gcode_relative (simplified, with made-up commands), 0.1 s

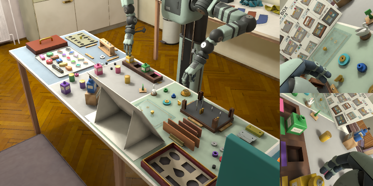R 436 -56 91, 2 -1 -100, 80 60 1, 35, tips 13 15 104, 20 63 106, 5 63 105, -8 34 55. L 432 451 110, -1 0 -100, -100 1 1, 51, tips 12 -8 104, 20 -70 105, 6 -71 106, -8 -34 56. Base. Camera 1495 1325 942, -53 -64 -56, -77 64 0

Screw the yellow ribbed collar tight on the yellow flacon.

T1 G91 G1 X0.1 Y-0.6 Z0.1 A-0.1 B0.0 C9.9 S34.9
T2 G91 G1 X0.0 Y0.0 Z0.0 A0.0 B0.0 C0.0 S51.2
